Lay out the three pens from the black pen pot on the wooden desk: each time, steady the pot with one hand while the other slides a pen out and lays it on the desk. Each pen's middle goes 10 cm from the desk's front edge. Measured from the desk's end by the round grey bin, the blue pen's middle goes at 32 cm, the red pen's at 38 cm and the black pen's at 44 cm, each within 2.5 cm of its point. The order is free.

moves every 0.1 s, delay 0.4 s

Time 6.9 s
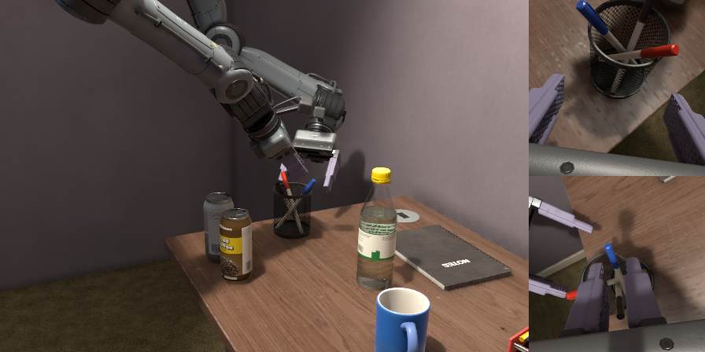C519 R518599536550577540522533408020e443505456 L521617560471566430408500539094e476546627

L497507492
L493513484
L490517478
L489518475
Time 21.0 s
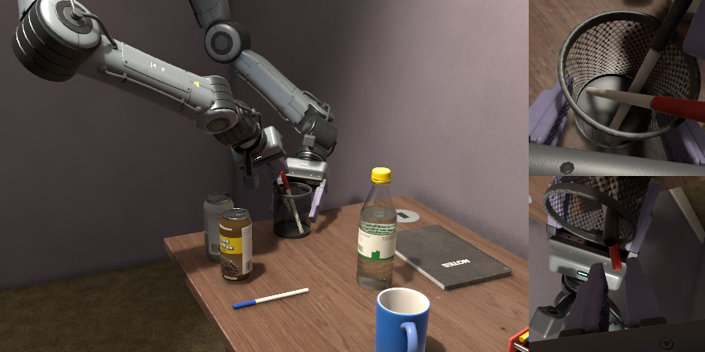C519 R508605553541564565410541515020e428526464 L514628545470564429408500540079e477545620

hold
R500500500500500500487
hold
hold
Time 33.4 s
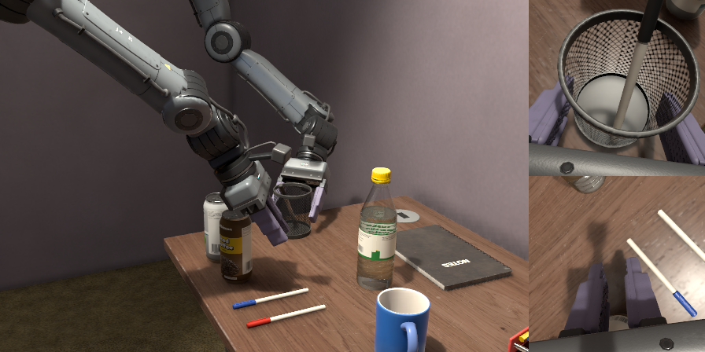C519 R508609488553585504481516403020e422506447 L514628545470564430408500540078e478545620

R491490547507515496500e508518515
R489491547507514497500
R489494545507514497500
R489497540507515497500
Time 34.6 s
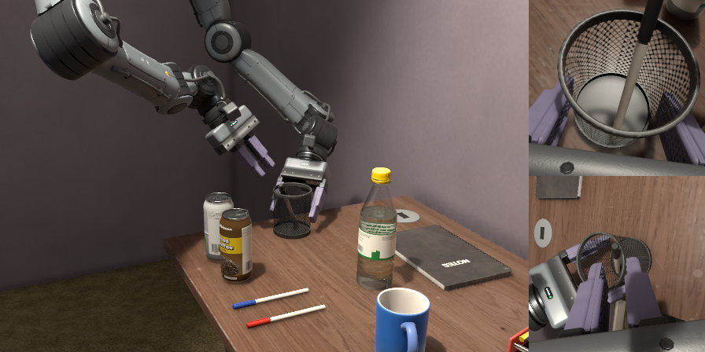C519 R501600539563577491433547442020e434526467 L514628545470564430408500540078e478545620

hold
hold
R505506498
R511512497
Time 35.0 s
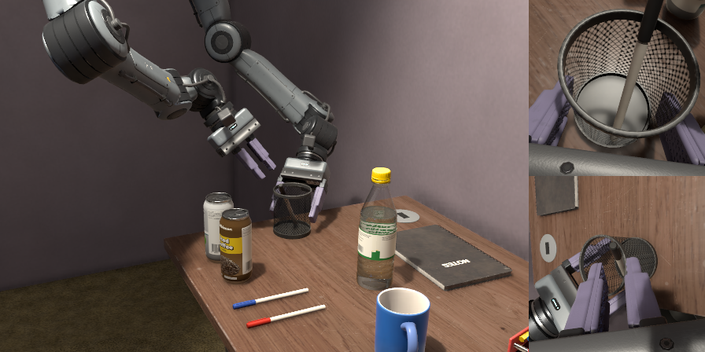C519 R501602539563576486428551454020e436527471 L514628545470564430408500540078e478545620

R513515496500499500500
R513514496
R510510497
R506506499500500501500
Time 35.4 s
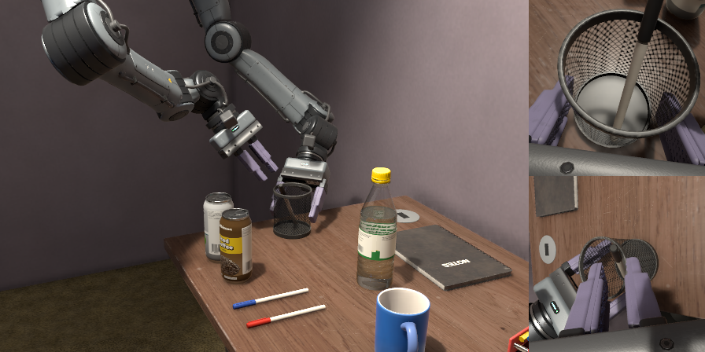C519 R503603539563576486428551453020e435528471 L514628545470564429408500540078e478545620

R502503499
hold
hold
R500500500500500500487
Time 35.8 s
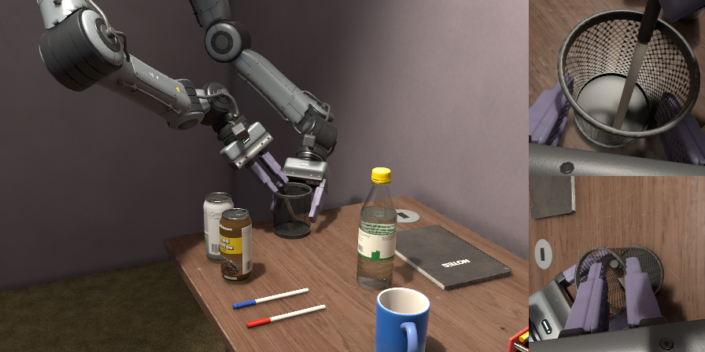C519 R508609537563577487428551453020e433531474 L514628545470564430408500540078e478545620

hold
hold
hold
hold
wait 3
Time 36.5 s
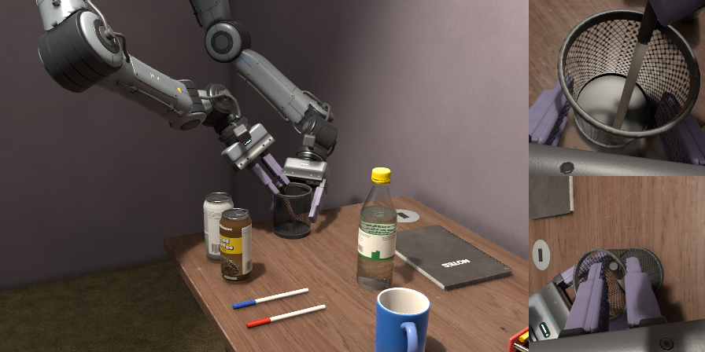C519 R508609537562577487428551453020e433531474 L514628545470564429408500540078e478545620

R500500500500500500497
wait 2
R498492496
R496483492
R496474490
R497467492
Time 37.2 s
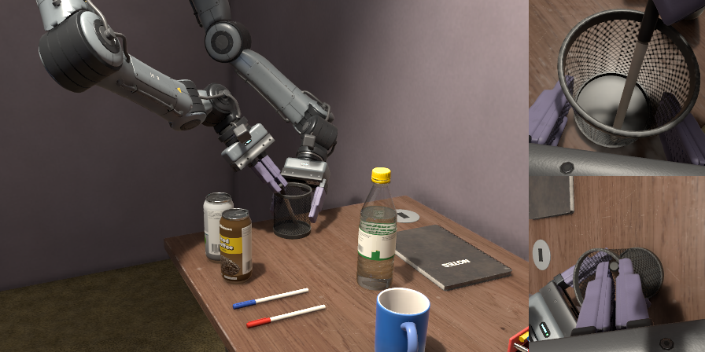C519 R508609537563577487428551453008e433531474 L514628545470564429408500540078e478545620

R498462495
R500461498
R500466500
R500474500
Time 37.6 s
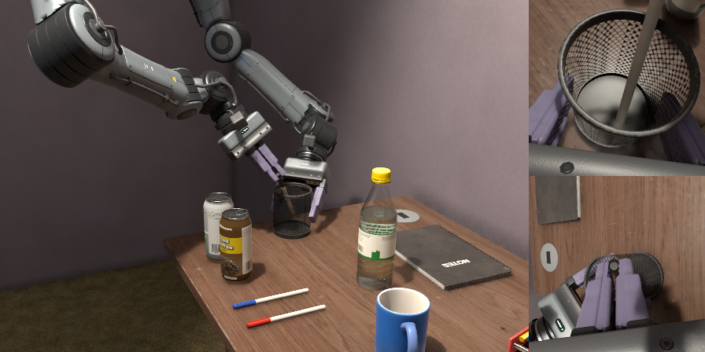C519 R507601534562577487428551453008e431528469 L514628545470564429408500540078e478545620

R500485500
hold
hold
hold
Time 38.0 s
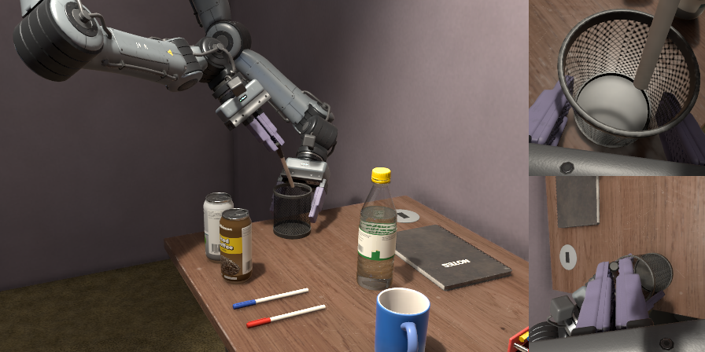C519 R506585533562577487428551453008e428525464 L514628545470564429408500540078e478545620

R500500495502502499500
R500501489505504498500
R499502479510507497500
R499502471513509497500 L500500500500500500516
R498505464514510497500
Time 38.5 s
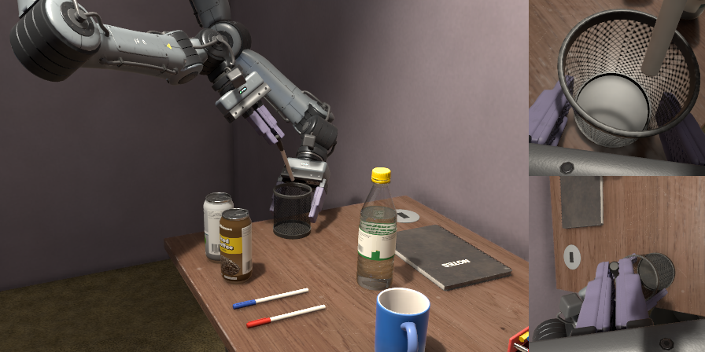C519 R506582533562577487428551453008e427525464 L514628545470564429408500540078e478545620

R498508461515511497500
R498511460515511497500
R498515460515510497500
R498518460515510498500
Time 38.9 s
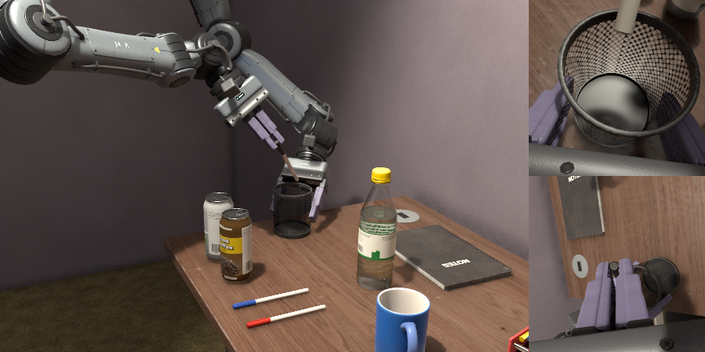C519 R506583525564576491426558467008e415526461 L514628545470564429408500540078e478545620

R498521460515511499500
R498524460515511499500 L502497504
R498526459515510499500 L504493510
R498527457516510500500 L507486518
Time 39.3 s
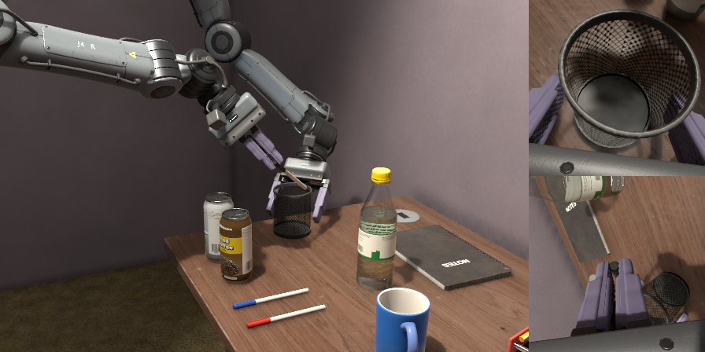C519 R506588508566575498425566494008e400522456 L514628545470564429408500540094e478545620

R498526457516510500500 L510479523
R498525460514510501500 L512476525
R497523462513509501500 L512475525e503501518
R498522461513509501500 L512474524500500500500e511499535
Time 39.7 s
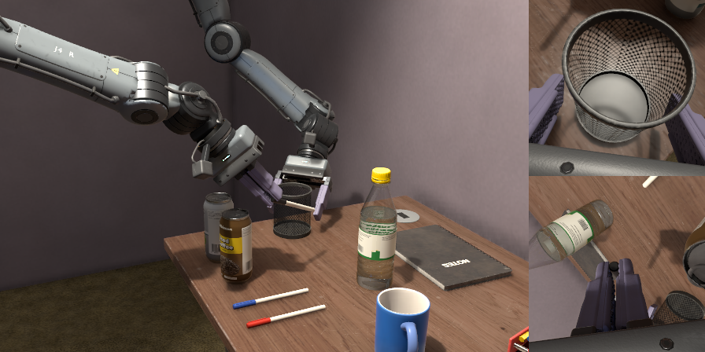C519 R505598490567574504427565521008e394517453 L515627547470564430408500540094e477545622

R498523457514510502500 L511473523e516495546
R498524458515510502500 L506478519e514493539
R497523458515510502500 L503485511e509494524
R497522462515510503500 L501492505e505497511
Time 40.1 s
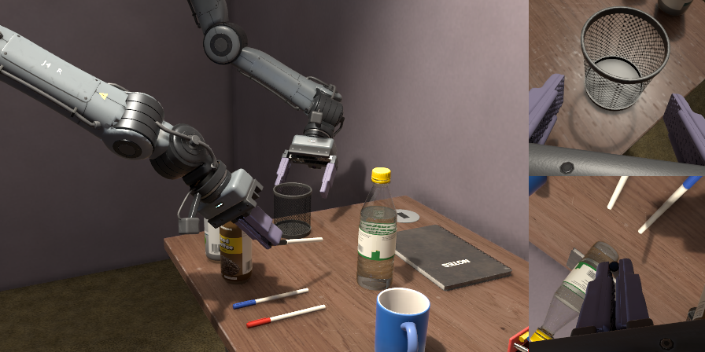C519 R504609471568573511432557546008e394517453 L520617557470564430408500539094e476546628

R498522468515510504500 Le503499504
R499521478515510504500
R498520485515510504500
R498518490514510505500
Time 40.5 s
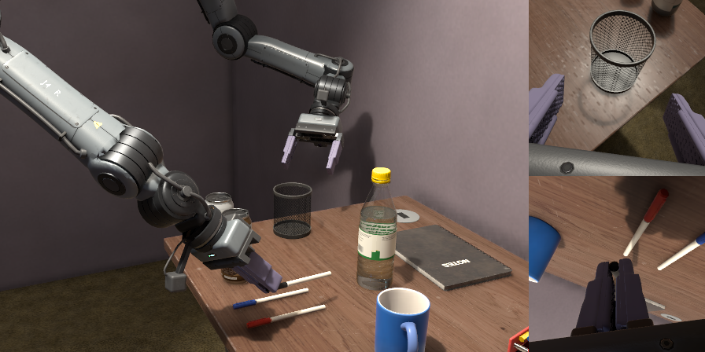C519 R503620453568572517439542567008e400521455 L523607565470565430408500539094e481544644

R499515494514510505500
R500512498512508504500
R500508500508506504513
R500504499504503503500
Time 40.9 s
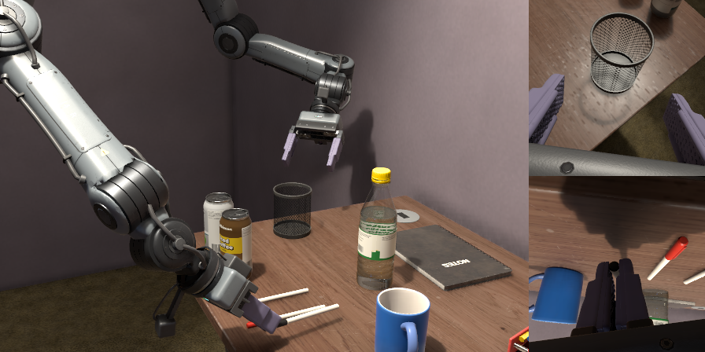C519 R503629443567571524448521583008e413525460 L523606566470564430408500539094e481544645

R499501498502501501500
hold
hold
hold
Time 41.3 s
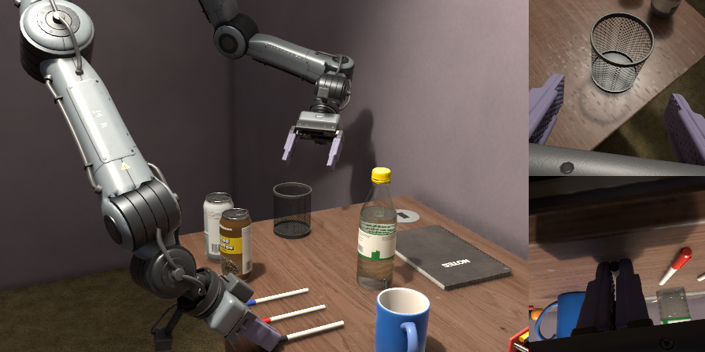C519 R503634442565570528458502591008e428527466 L523606566470564430408500539094e481544645

hold
hold
hold
R496493499
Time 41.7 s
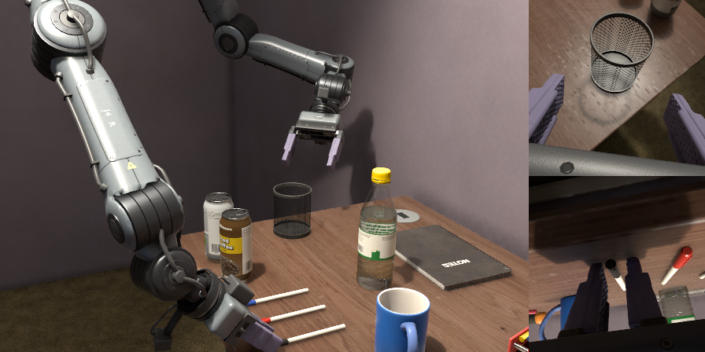C519 R503634441565570529459500591021e431527467 L523607566470564430408500539094e482544645

R493483498
R489469494
R488459493
R487456493
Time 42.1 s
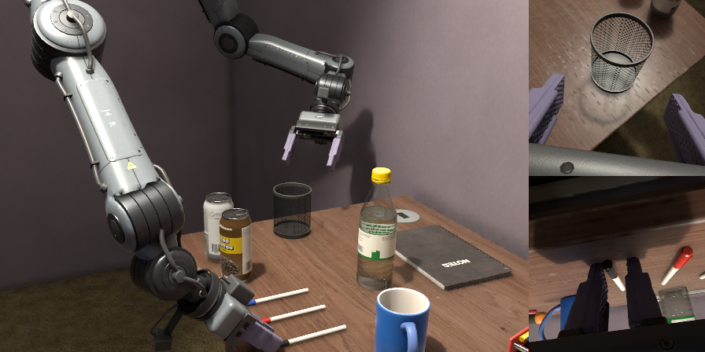C519 R503634441565570529459500591021e430527467 L523607566470564430408500539094e482544645

R489460496
R492471498
R495482499
R498491500
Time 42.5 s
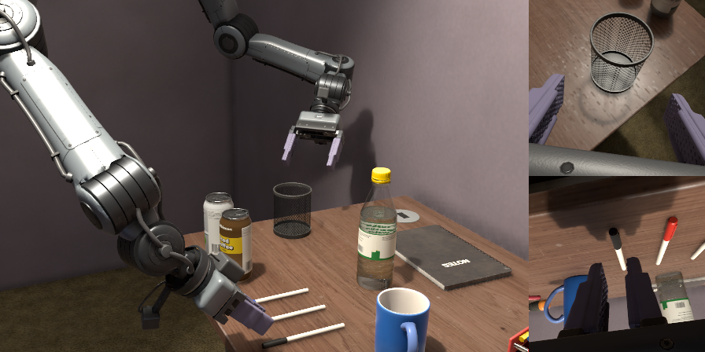C519 R498622439565571529459501591021e409524458 L523606566470564430408500539094e482544645

hold
hold
hold
hold
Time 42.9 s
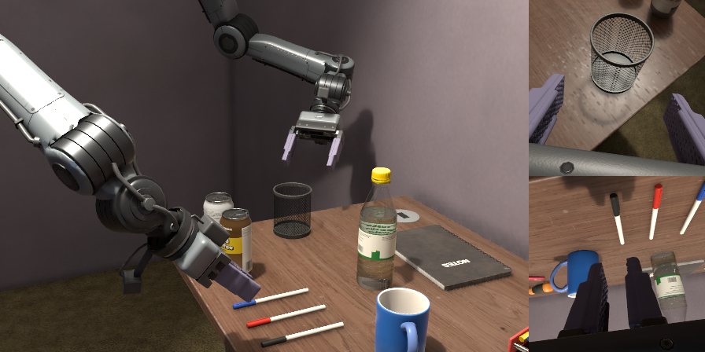C519 R494609438565571529459501591021e397518453 L523607566470564430408500539094e482544645

hold
hold
hold
hold
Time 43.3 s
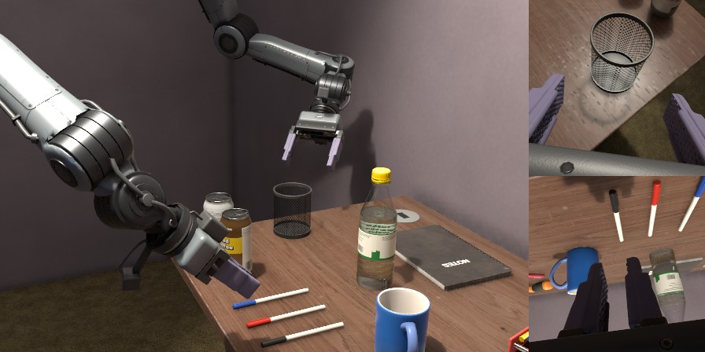C519 R494608437565570529459500591021e396517452 L523607566470564430408500539094e482544645

hold
hold
hold
hold
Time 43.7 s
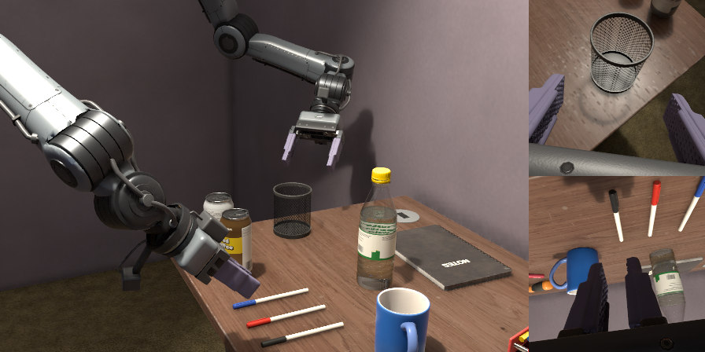C519 R494608437565570529459500591021e396517453 L523607566470564430408500539094e482544645

done
